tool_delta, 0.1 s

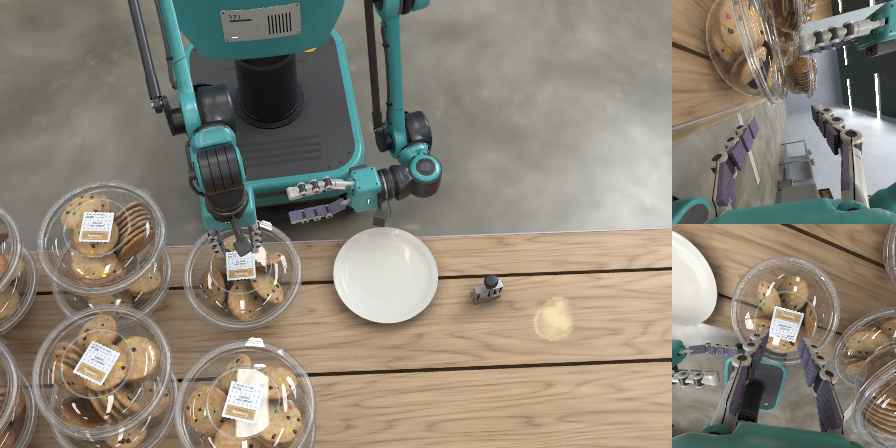R -167 1260 620, 0 100 0, -99 0 -14, 46. L -69 1332 740, -97 0 -25, 0 -100 0, 80. Camera 1435, 0 89 47, 100 0 0

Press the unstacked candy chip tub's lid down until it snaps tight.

R477503445500500500535 L499535476500500500504
